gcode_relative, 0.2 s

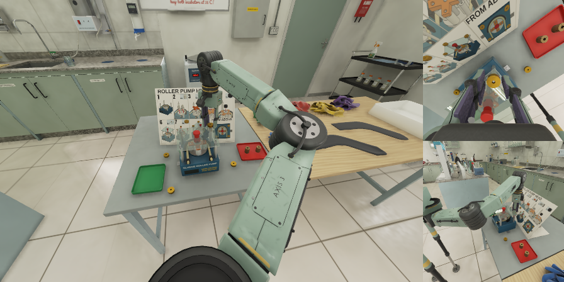R 775 -105 959, 0 0 -100, -64 -77 0, 34. Base. Camera 240 -15 1311, 75 -13 -65, -18 -98 0

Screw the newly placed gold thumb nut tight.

G91 G1 X0.4 Y0.1 Z-0.3 A0.0 B0.1 C25.8 S34.4
